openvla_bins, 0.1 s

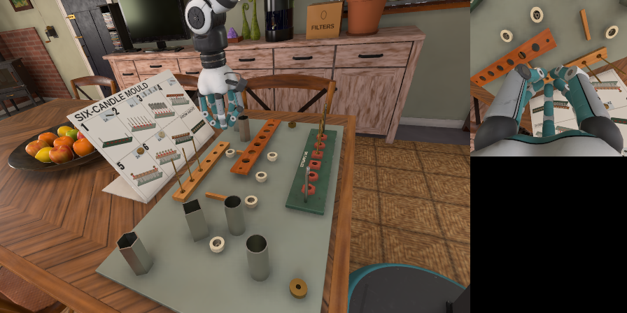R -30 -96 636, 13 82 56, -95 -5 30, 18, tips 0 -17 146, 16 -5 147, 10 14 147, -10 14 147, -16 -5 147. Base. Camera 455, -12 -82 -56

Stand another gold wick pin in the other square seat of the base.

110 131 129 126 123 123 30 128 128 128 128 128 128 128 128 128 128 128 128 128 128 128 128 128 128
